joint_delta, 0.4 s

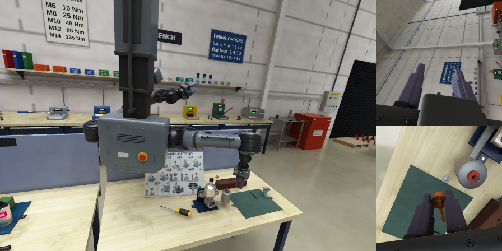R joints 67 125 -89 115 -68 4 110, 140 -626 187, 0 0 -100, 48 88 0, 21. L joints 101 -10 -60 106 -21 -71 -16, 345 -284 776, 66 -68 31, 45 3 -89, 46. Torso joints 520. Base. Camera -848 -267 841, 96 1 -27, 3 -100 9

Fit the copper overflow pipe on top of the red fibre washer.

R497469506592502458970494 B500500500
